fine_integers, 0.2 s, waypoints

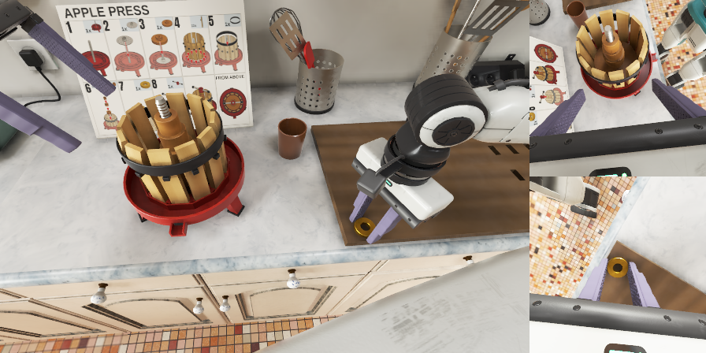R 289 -277 30, 0 0 -100, 99 14 0, 39. L 530 130 219, -15 -48 -86, -96 29 0, 128. Base. Head -19 51. Camera 142 -25 449, 60 -21 -78, -33 -95 0
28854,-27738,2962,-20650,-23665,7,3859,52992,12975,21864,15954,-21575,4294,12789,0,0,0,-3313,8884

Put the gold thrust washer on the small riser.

29012,-27623,5147,-20658,-23676,-26,2876,52989,12977,21872,15954,-21576,4295,12789,-1,6,-1,-3340,8885
